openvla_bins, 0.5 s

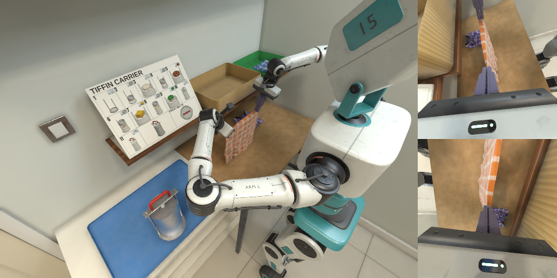R 269 -167 1056, -12 60 79, -70 -62 37, 2. L 95 -43 931, 37 13 92, 69 62 -37, 2. Base. Camera 900, -5 -73 -69

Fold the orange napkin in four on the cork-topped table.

149 159 122 121 132 123 5 147 159 122 122 133 121 6 128 128 128
